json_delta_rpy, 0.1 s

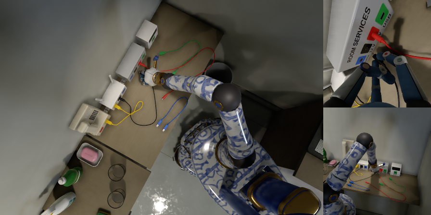R 645 77 46, 59 19 -79, -75 -26 -61, 18, tips 0 29 102, 11 1 145, -11 1 145. Base. Camera 332 203 1360, 9 -7 -99, -64 -77 -1

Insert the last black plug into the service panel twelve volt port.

{"arm": {"position": {"x": 4.3, "y": 1.2, "z": 0.2}, "rotation": {"roll": 0.2, "pitch": -0.1, "yaw": 0.3}, "grip": 0.02}}
